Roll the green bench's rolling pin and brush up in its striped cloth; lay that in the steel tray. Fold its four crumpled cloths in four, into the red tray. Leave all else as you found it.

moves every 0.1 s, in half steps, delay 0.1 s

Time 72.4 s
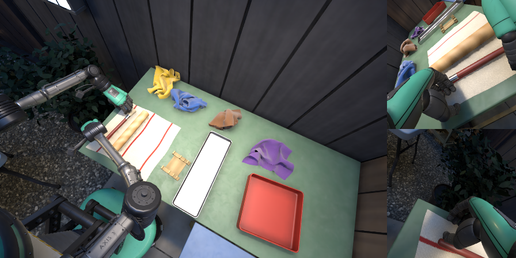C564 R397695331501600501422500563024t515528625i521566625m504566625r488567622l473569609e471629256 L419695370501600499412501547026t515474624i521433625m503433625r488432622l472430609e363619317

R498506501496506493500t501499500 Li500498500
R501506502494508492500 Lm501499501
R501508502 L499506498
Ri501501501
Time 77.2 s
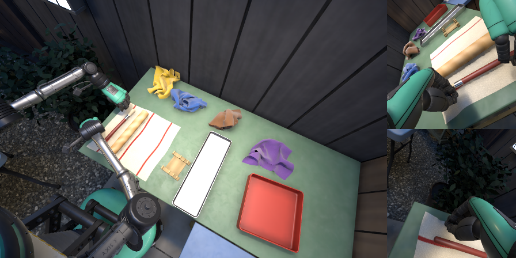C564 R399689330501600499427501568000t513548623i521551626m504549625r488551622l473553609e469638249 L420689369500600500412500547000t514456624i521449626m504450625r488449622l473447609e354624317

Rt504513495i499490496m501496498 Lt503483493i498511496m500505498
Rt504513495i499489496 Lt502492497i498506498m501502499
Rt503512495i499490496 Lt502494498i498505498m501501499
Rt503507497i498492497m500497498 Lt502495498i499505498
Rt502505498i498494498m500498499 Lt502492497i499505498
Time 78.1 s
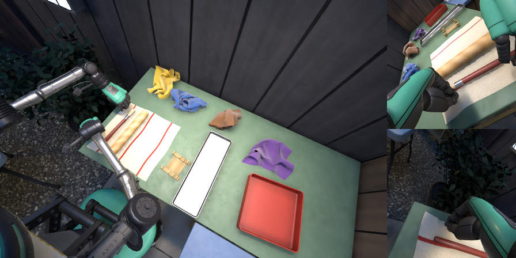C564 R399689330501600499427501568000t513548623i521552626m504550625r488551622l473553609e469638249 L420689369500600500412500547000t513457624i521451625m504451625r488449622l473447609e355624317

Rt504513494i499489495 Lt502493498
Ri498489496 Lt503487496i500505498m501502499
Rt503513494 Lt503488496i500504498
Rt503514494i498489495 Lt503492498i500502499m500501499
Rt503510496i499490496 Lt502496499i499500500m500500499
Ri499490496 Lt502495499
Rt503512495i498489496 Lt502492497i500502499m500501499
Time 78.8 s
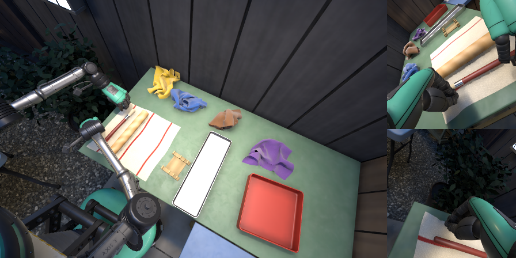C564 R399689330501600499427501568000t513549622i522551626m504550625r488551622l473553609e469638249 L420689369500600500412500547000t513458625i521451625m504450625r488449622l473447609e355624317

Ri498489496 Lt503484494i500507497m500504499
Rt503510496i498490496m500496498
Rt503507497i499492497m500497498 Lt503492498i499503499m500502500
Lt502497499i499500500m500500499
Rt503508497 Lt502499500i499498501m501500500
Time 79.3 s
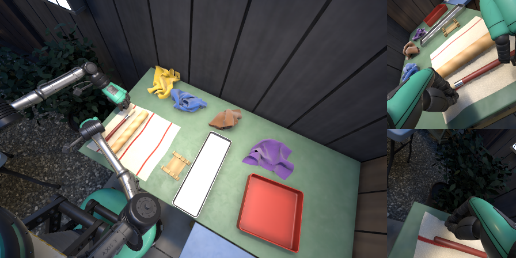C564 R399689330501600499427501568000t513549623i521551626m503550625r488551622l473553609e469638249 L420689369500600500412500547000t513457624i522452625m504450625r488449622l473447609e355624317

Rt503510496i498491496m501496498 Lt503493498i500502499m500501499
Rt503511496i498490496 Lt503485494i499507497m500504498
Rt503511495 Lt503484494i499509496m500504498
Rt504511495 Lt503482493i499510496m501505498
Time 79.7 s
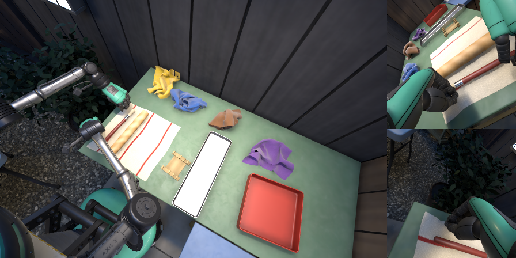C564 R399689330501600499427501568000t513549622i521551626m504550625r488551622l473553609e469638249 L420689369500600500412500547000t513456624i521449626m504450625r488449622l473447609e355624317

Rt503509496i499490496 Lt504482492i499511495
Rt503511496 Lt504484493i499510496
R502498499t503510496i498490496 Lt503485494
R503490498t502499499i499500499m500505500r499509501l498508502 Lt503483493i498511496m500506497
R506482498t502477503i501518502m499519502r499524501l498521502e502506492 Lt503484493i498511496
R511470495501502502500t502464503i500530500m500531502r500527500l499530500e500514483 Lt503487495i498509497m500505498
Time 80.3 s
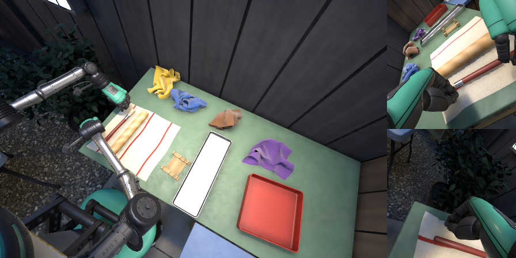C564 R399689330501600499427501568000t513549622i522552626m504551625r487553622l472555610e470637249 L420689369500600500412500547000t513454624i522449626m504449626r488449622l473447609e355624317

R517464489501504502500t502468503i500525500m500529500r501525499l501524498e503516476 Lt503492497i499507497m501503498
R529460485t500477499i498517498l502513498e508514473 Lt503494498i499506498
R536460483500504500500i499508499m501507498l501506499e510516469
R544466480500508500500e507524461 Lt503488496i499506498
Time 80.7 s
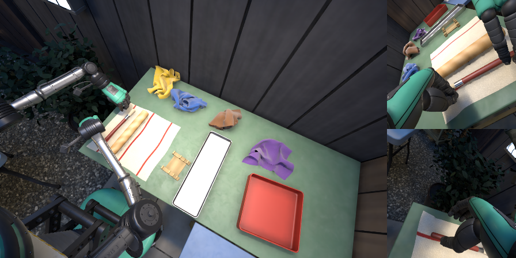C564 R402683329500600500428500569049t515516625i522579626m503582626r487582622l471584610e470640245 L420689369500600499412500547000t513456624i521450625m504449625r488449622l473447609e355623317

R551472475500512500500t500498500i500502500e505528453 Lt503487495i499507497m500504498
R560476474499514498500e510522450
R569476470499514498500e513518448 Lt503487495
R580480468499514498500e525510444 Lt504483493i499510496m501505498
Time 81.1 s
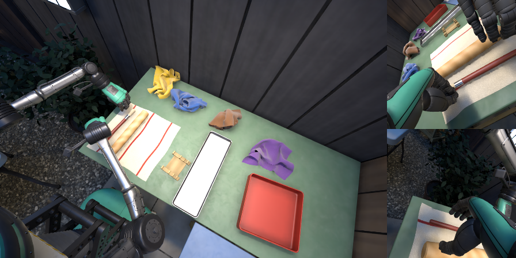C564 R411676324499600501433499574062t515508624i521585626m504586625r488586622l472588610e472645235 L420689369500600499412500547000t513455624i521449626m504449625r488449622l473447609e355624317

R586484466500514500500e534502443 Li499511495
R584486467500512500500e527502443
R578492469497510499500e517504447 Lm500506497
R562496475497508499500 Lt504482492i498512495
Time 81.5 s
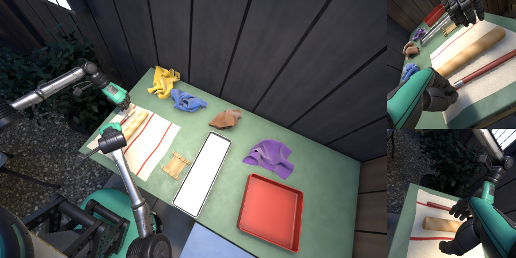C564 R430672316499600501441499581062t515508625i521585626m504586625r488586622l472588610e477647223 L420689369500600500412500547000t513454624i521449625m504449626r488449622l473447609e355624317

R545498481499506498500
R523500491 Li499512495
R508500497 Lt504484493i500512495
hold
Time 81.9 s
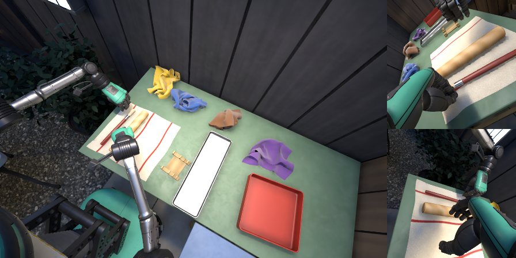C564 R440671312500600500445500583062t515508625i521585626m504586625r488586622l472588610e480646216 L420689369500600500412500547000t513454623i520448626m504449626r488449622l473447609e355624317

Lt504484493
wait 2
R496498501501500502500
R488496501502498506500
R475492502505494511500e503498501
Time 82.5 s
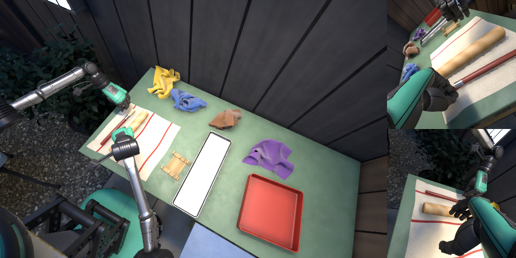C564 R440671312499600501445499583062t515508625i521585626m504586625r488586622l472588610e480646217 L420689369500600500412500547000t513453623i522449626m504449626r488449622l473447609e355624317

R459486504507492517500e506496501
R447478504511490524500e506496501
R435472503513488530500e506496501
R425464500513486537500e507494500
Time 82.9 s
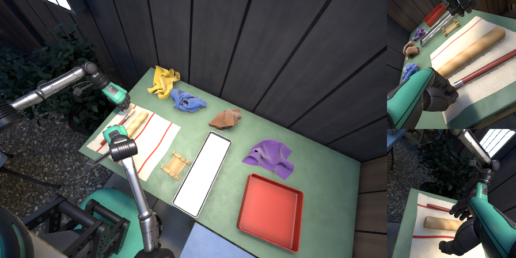C564 R430668313486599506441486579062t515508625i521585626m504586625r488586622l472588610e481646217 L420689369500600500412500547000t513453623i522449626m504449626r488449622l473447609e355624317

R418454500513488544500e508492502
R416442497513490551500e508492502
R417434496512494557500e510492500
R425426496510498561500e510492500
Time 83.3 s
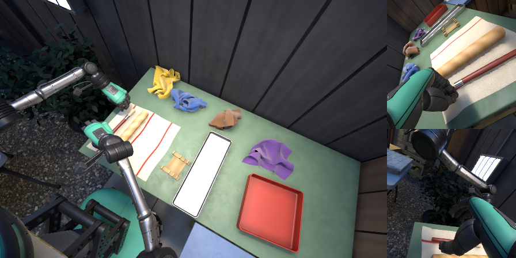C564 R412657314455588513443460572062t515508625i521585626m504586625r488586622l472588610e483644217 L420689369500600500412500547000t513453623i522449626m504449626r488449622l473447609e355624317

R434420499505504564500e510492500
R449416503500510568500e510490500
R469420511494518569500e512490499
R489432522487526569500e511490498
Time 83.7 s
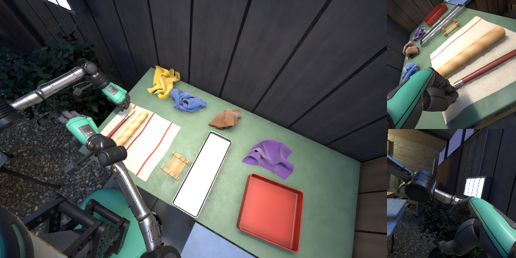C564 R398639314421559518470437572062t515508625i521585626m504586625r488586622l472588610e485642218 L420689369500600499412500547000t513453623i522449626m504449626r488449622l473447609e355624317

R507450532477534566500e511490498
R526474542470542559500e511490498
R539498551466548550500e508494502
R550520556466554535500e504496507
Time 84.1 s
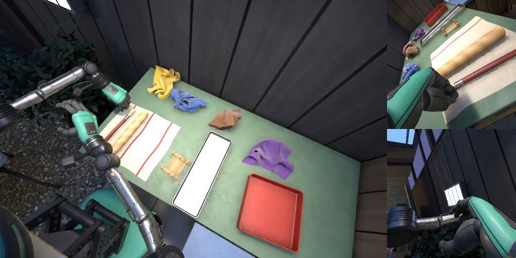C564 R400629322409525534517447583062t515508625i521585626m504586625r488586622l472588610e488640217 L420689369500600500412500547000t513453623i522449626m504449626r488449622l473447609e355624317

R553534556468558517500e499496513
R550544553469556497500e493500522
R545548545469552480500e489502529
R540558531466546468500e485504532
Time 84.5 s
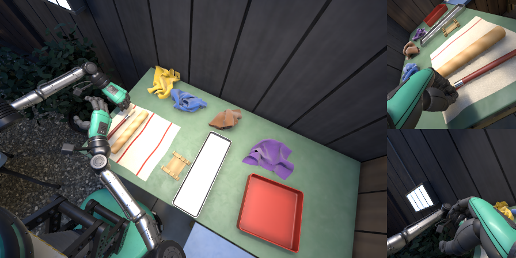C564 R410635333423524559550466580062t515508625i521585626m504586625r488586622l472588610e487639220 L420689369500600500412500547000t513453623i522449626m504449626r488449622l473447609e355624317

R535562515461538461500e484504533
R525568498455528458500e483504531
R519570482452518458500e483502531
R513568469449510457500e484502530
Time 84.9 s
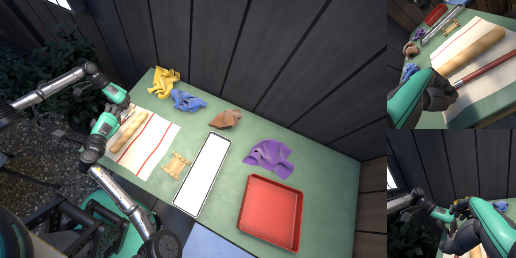C564 R419651337454562564564474572062t515508625i521585626m504586625r488586622l472588610e485640226 L420689369500600499412500547000t513453623i522449626m504449626r488449622l473447609e355624317

R511564459448504458500e484502530
R507552454449498460500e483502528
R506542452453492462500e484500526
R505532453455488465500e482502524
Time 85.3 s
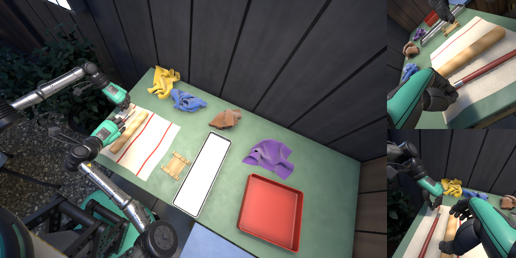C564 R422665327477590536559483579062t515508625i521585626m504586625r488586622l472588610e481640231 L420689369500600500412500547000t513453623i522449626m504449626r488449622l473447609e355624317

R505522458460486469500e483502521
R505514465466486475500e485502517
R503508472472488480500e487502513
R501504477480490485500e491502511
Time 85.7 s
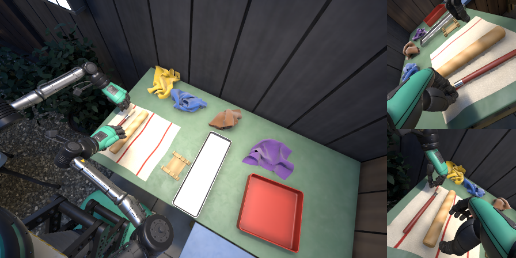C564 R424670318494599509549495587062t515508625i521585626m504586625r488586622l472588610e478641235 L420689369500600500412500547000t513453623i522449626m504449626r488449622l473447609e355624317

R502502484486492490500e493500507
R502502492492496496500
R501500497
hold
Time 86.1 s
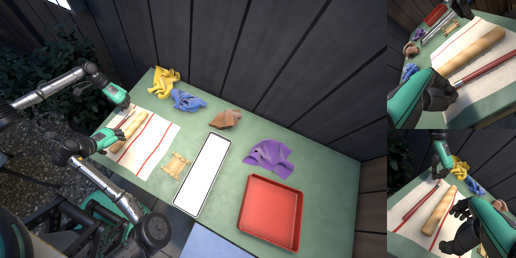C564 R424671314500600500545500589062t515508625i521585626m504586625r488586622l472588610e477641237 L420689369500600500412500547000t513453623i522449626m504449626r488449622l473447609e355624317

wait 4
R497500502 L500496500500494500500
R492500503 L498492501500488500500t503491496i499505498m500500499r499495501l499495501
R488500503 L498490504500482500500t502513502i500486502m500488501r499482502l497485503
R485500506 L499488506500476500500t502530502i501471500m499471500r500471501l499471501
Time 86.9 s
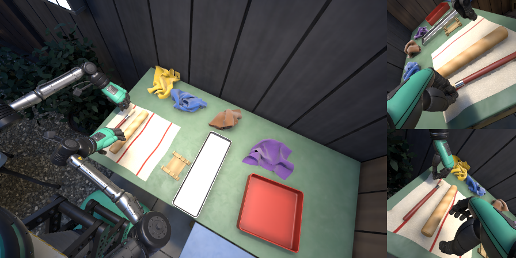C564 R424671315500600500545500589062t515508625i521585626m504586625r488586622l472588610e476641237 L420688369500600500410500543000t513453623i522449626m504448626r487448622l473446609e353625317

R480500509500502500500 L501484504502470499500t502533502i500468500m499469500r501472499l501475499
R478502510 L499484506503466501500t500527500i499483499m501480499l502482498
R476502511 L499486506500464500500t500514499i499491499m501491499l501491498
R478502510500502500500 L499486506500464500500
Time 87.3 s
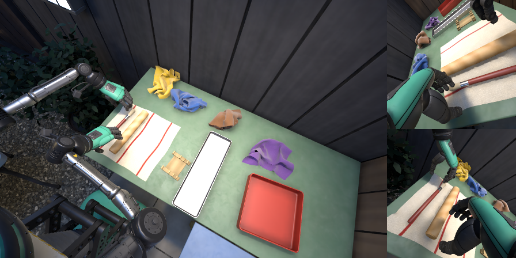C564 R420671317500600500546500589062t515508625i521585626m504586625r488586622l472588610e473642240 L420685371500600501403500524053t515485625i522418626m503417626r488416622l472416610e345629316

R475504510 L499488506500466500500l500497499
R475506510502502499500 L499490506500466500500l500497499
R476506511 L501494504500464500500
R476504511500502500500 L501496504500464500500l500497499
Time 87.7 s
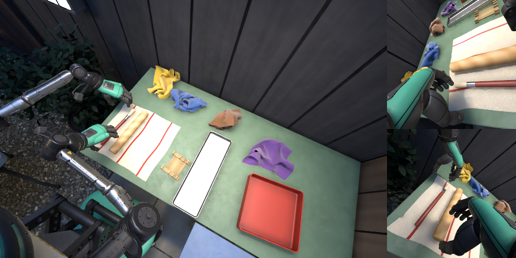C564 R415673319500600500547500588062t515508625i521585626m504586625r488586622l472588610e468643243 L420683372500600500400500499062t515491624i521415626m504414625r488414622l472412610e338632314

R475506510500502500500 L502496503500466500500l499497499
R475506510500502500500 L499498503500466500500
R473508511500502500500 L499502503501464502500l499498499e481506494
R470510513500504500500 L499504503501464502500
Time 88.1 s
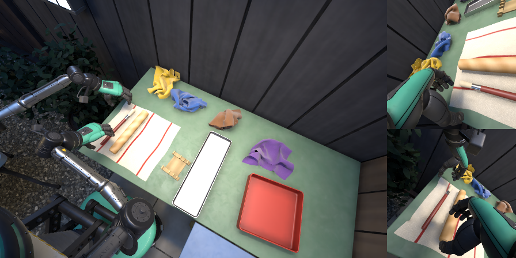C564 R410674321500600500548500588062t515508625i521585626m504586625r488586622l472588610e463643246 L420682373500600500403500474062t515492624i521414626m504414625r488414622l473412610e334634312

R468512514 L502504503500464500500
R468514514500502500500e474496518 L499508503500464500500l500498499
R468516514500502500500 L501510502500464500500
R468516514502504499500 L501510502502466499500
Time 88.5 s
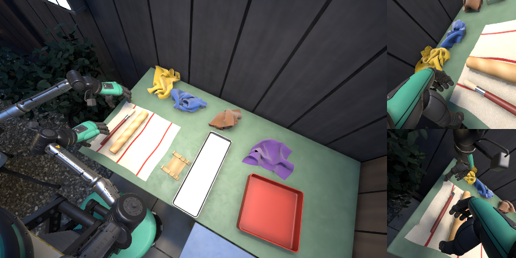C564 R404677324500600499550500587062t515508625i521585626m504586625r488586622l472588610e457643250 L420684374499600500414499450062t515492624i521414626m504414625r488414622l473414610e332636311

R469518511 L501510502502466499500
R473520511501504502500 L501512502501464502500
R477520509e483494514 L501512502501464502500
R481522508500502500500e492484520 L500514500500466500500
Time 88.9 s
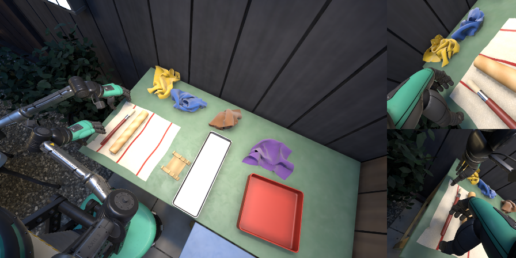C564 R397680327501600500552500585062t515508625i521585626m504586625r488586622l472588610e451643252 L420686374500600500429500430062t515492624i521414626m504414625r488414622l473415610e333639308

R487522506500502500500e497484517 L500514500500468500500
R492524503e498490511 L501512502500472500500
R496528501e502490511 L500516500501480502500
R498530501e505488511 L502518499501488502500
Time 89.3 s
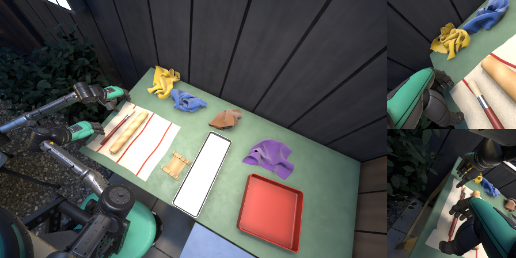C564 R394685328500600500553500585062t515508625i521585626m504586625r488586622l472588610e450640255 L420689375500600500447500415062t515492624i521414626m504414625r488414622l473415610e336641306

R499530503498502501500e504488509 L500518500500492500500
R500530500e502494506 L500516500500492500500
R500522500e501498502 L499512498500494500500
R500514500 L499508498500496500500
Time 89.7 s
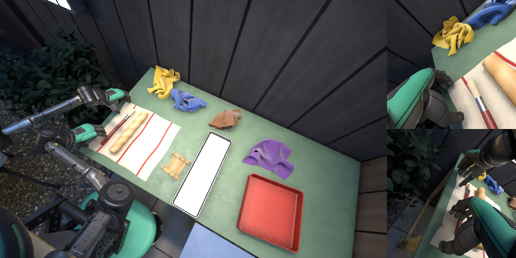C564 R394692328500600499554501584062t515508625i521585626m504586625r488586622l472588610e450638257 L420693375500600500454500411062t515492624i521414626m504414625r488414622l473415610e338642305

R500508500 L500504500
hold
hold
hold
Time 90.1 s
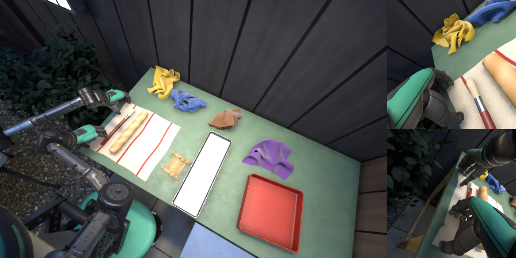C564 R394694328500600499554501584062t515508625i521585626m504586625r488586622l472588610e450638257 L420694374500600500455500411062t515492624i521414626m504414625r488414622l473415610e338643304

hold
L500500500
R500504500 L500504500
R500506500 L500506500
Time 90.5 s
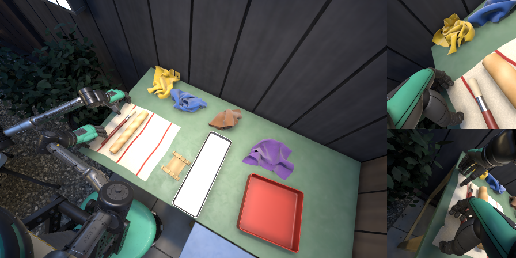C564 R394694328500600499554501584062t515508625i521585626m504586625r488586622l472588610e450639257 L420694374500600500455500411062t515492624i521414626m504414625r488414622l473415610e338643304

R499508498 L499508498
R499506498 L499508498
R500508500 L499508498
L500508500
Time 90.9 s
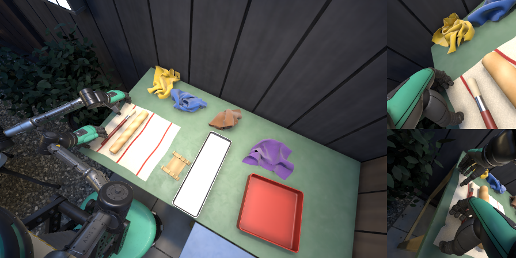C564 R394695328500600499554501584063t515508625i521586625m504586625r488586622l472588610e450639257 L420695375500600500455500411062t515492624i521414626m504414625r488414622l473415610e339643304

R502508499 L500510500
hold
Rm500500501
hold
Lm501500501
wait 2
Rt500505500i500495500m500495500r500495500l501496500 L498510497t500495500i500505500m500505500r500505500l499499499
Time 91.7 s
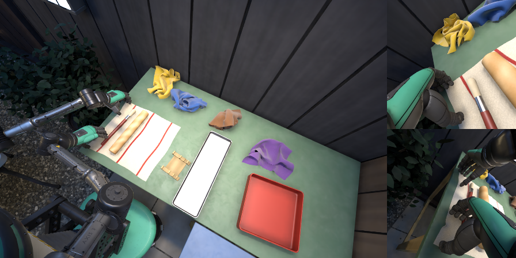C564 R394695328500600500554500584063t515508625i521585625m504586625r488586622l472588610e450639257 L420695375500600501455501411062t515492624i521415625m504415625r488414622l473415610e339643304

R502506503t500510500i500490500m500489500r500490500l501491500 L497510495t500489500i500510500m500510500r500510500l499505499
R503508505t500511500i500488500m500488500r500488500l500490499 L496510493t500488500i500512500m500512500r500512500l499506499
R504508507t500511500i500488500m500488500r500489500l500491499 L494510492t500489500i500512500m500512500r500511499
R503508505t500500499i500498500m499500500r500497500l500496500 L494510492t501489500i500505500m500505500r500506499l500507499
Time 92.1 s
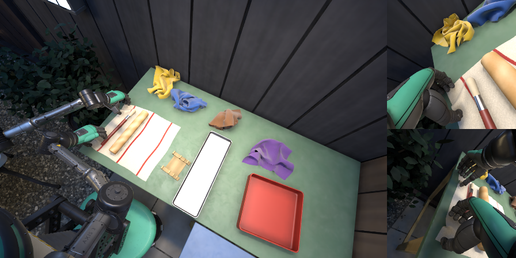C564 R394695329500600500554500584048t515515625i521580626m504577625r488577622l473579610e450639257 L420695374500600501455501411049t514487625i521422626m504424625r488424622l473420610e338643304

R503508505t500504499i500496499m500500499r500497500l500496500 L494510492i500506500m500504500r500504500l500503500
R503508505t501509498i500493499m500498499r500497500l500496500 L494510495t501497499i500503499m500501500r500505500l500507500
R504506507 L494510495t501492498i500507499m500504499r500506500l500509500
R503506505 L497510495t501490498i500508499m500505499r500506500l500509500
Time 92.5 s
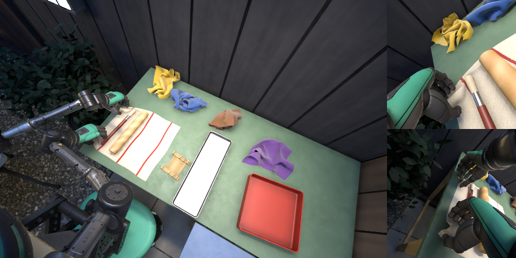C564 R395695331500600500554500584034t516524623i521574625m504572624r488570622l473572609e450639257 L419695372500600500455500411034t515479624i521430625m504430625r488433622l473428610e337644303

Rt500504500i500495500m500497500r500498500l500498500
R499508498t500503500i500496500l500498500 L498508497
Rt500503500i500495500m500497500r500498500l500497500 Lt501494499i500503500m500502500r500502500l500502500
Rt500503499i500494499r500497500l500497500 Lt501496500i500501500r500503500l500503500
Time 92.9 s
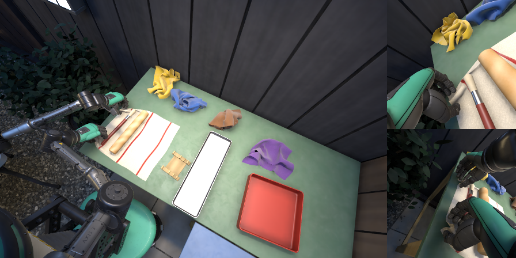C564 R396695331500600500554500584025t516530623i521571625m504569624r488567622l473570609e450638257 L419695372500600500455500411023t515474623i521437624m504435624r488437622l473435609e336644303

Rm500498500 Lt500498500m500501501
Rt500502500m500498500r500498500l500498500 Lt500501501m500501501r500503500l500503500
Ri500496500 Li500500501
R499506498t500501500i500496500r500499500 Lt500498500i500502500m500502500r500502500
R500508500t500502500i500495500m500498500r500498500l500499500 L498508497t500493498i500504499m500503499r500502500l500502500
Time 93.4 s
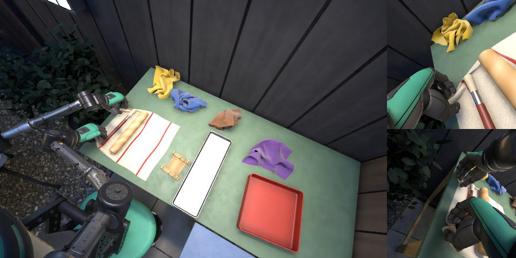C564 R396695331500600500554500584020t516533622i521569625m504566624r488564622l472566609e450638257 L419695372500600500455500411019t515472624i521438625m504437625r488441622l472439609e336644303

R501508502l500498500 L497510495t500492498i500505499m500504499r500502500
R501506502t500502500i500495499m500498500 L495508496l500502500
R501506502t500502500m500498500r500498500l500498500 L495508496
R499508503i500495499l500498500 L497508495t501495499i500502500r500501500l500502500
